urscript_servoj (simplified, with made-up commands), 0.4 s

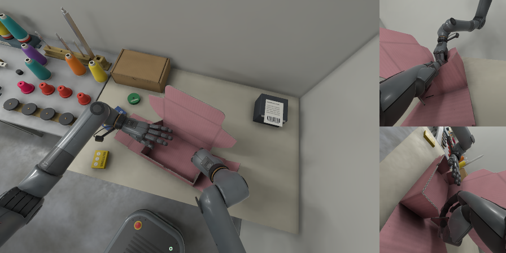R joints 29 35 -45 106 46 -57 -32, 566 -31 41, 35 -6 -94, 18 98 1, 0, tips 16 34 107, 24 51 109, 6 45 63, -14 43 57. L joints 12 27 0 84 95 -81 -68, 524 193 5, -1 -55 -84, -33 79 -52, 28, tips 58 -103 74, 33 -143 96, 6 -153 102, -22 -147 92. Torso joints 608. Base. Camera 410 -21 695, 35 16 -92, 51 -86 5
right: servoj([0.5065, 0.6042, -0.7827, 1.8483, 0.7949, -0.9917, -0.5542])
right: rq_move(255)
right: set_thumb([0.016, 0.034, 0.107])
right: set_index([0.024, 0.051, 0.109])
right: set_middle([0.006, 0.045, 0.063])
right: set_ring([-0.014, 0.043, 0.057])
left: servoj([0.2059, 0.4754, 0.0078, 1.4647, 1.6530, -1.4165, -1.1912])
left: rq_move(180)
left: set_thumb([0.058, -0.103, 0.074])
left: set_index([0.033, -0.143, 0.096])
left: set_middle([0.006, -0.153, 0.102])
left: set_ring([-0.022, -0.147, 0.092])
set_torso([0.608])
set_base([0.000, 0.000, 0.0000])

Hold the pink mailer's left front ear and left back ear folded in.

right: servoj([0.5142, 0.5971, -0.7859, 1.8355, 0.7958, -0.9942, -0.5552])
right: rq_move(228)
right: set_thumb([0.017, 0.026, 0.108])
right: set_index([0.025, 0.062, 0.109])
right: set_middle([0.006, 0.044, 0.071])
right: set_ring([-0.014, 0.042, 0.062])
left: servoj([0.1972, 0.4674, 0.0018, 1.4448, 1.6412, -1.4085, -1.2299])
left: rq_move(175)
left: set_thumb([0.061, -0.101, 0.075])
left: set_index([0.033, -0.142, 0.097])
left: set_middle([0.006, -0.153, 0.101])
left: set_ring([-0.022, -0.145, 0.095])
set_torso([0.607])
set_base([0.000, 0.000, 0.0007])
